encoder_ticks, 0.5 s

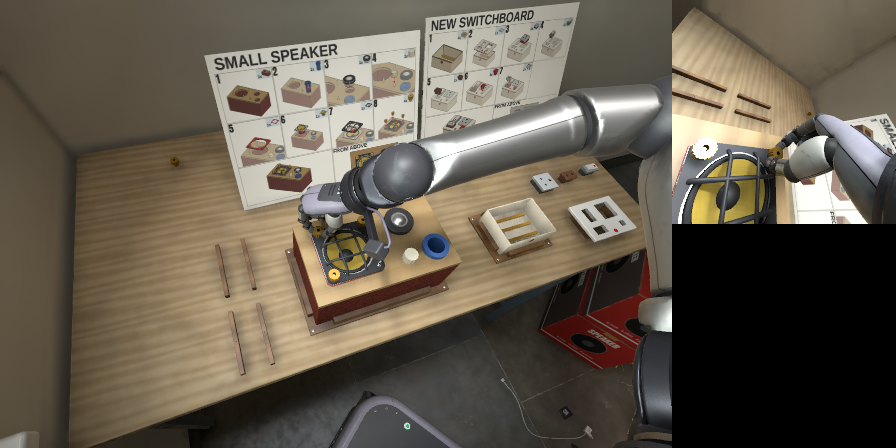R joints 124 68 45 120 -112 -43 44, 485 -192 144, -1 -1 -100, 96 29 -1, 5, tips 13 27 104, 13 52 105, 6 37 52, -9 36 47. Torso joints 803. Base. Camera 338 49 630, 23 -47 -85, -82 -56 9
3455,2826,2561,3412,779,1556,2544,5,13,27,104,13,52,105,6,37,52,-9,36,47,803,0,0,2048

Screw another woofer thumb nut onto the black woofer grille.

3372,2615,2647,3403,703,1113,3376,0,15,41,99,15,36,100,6,38,52,-9,36,47,802,0,0,2048
